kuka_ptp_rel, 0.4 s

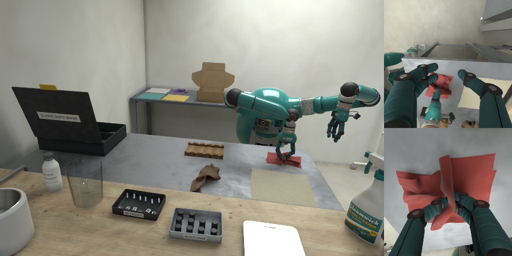R joints 134 34 -92 96 -72 76 10, 440 61 19, 0 0 -100, -21 -98 0, 0, tips 0 -8 146, 12 10 147, -12 8 147. L joints 133 86 -80 103 -64 99 50, 479 265 174, 1 -7 -100, 100 1 1, 37, tips 0 28 146, 12 -27 147, -12 -27 147. Torso joints 371. Base. Camera 1698 -242 621, -92 -15 -36, -17 98 3

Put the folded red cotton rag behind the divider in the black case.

R: PTP_REL {A1 1.19, A2 0.51, A3 1.10, A4 -0.34, A5 1.37, A6 1.53, A7 -0.43}
R: SET_thumb({thumb_x 0.0, thumb_y 1.4, thumb_z -0.7})
R: SET_index({index_x 0.0, index_y -1.2, index_z -0.7})
R: SET_middle({middle_x 0.0, middle_y -1.0, middle_z -0.7})
L: PTP_REL {A1 0.00, A2 0.03, A3 0.00, A4 0.06, A5 0.01, A6 -0.01, A7 0.03}
L: GRIP(37.4)
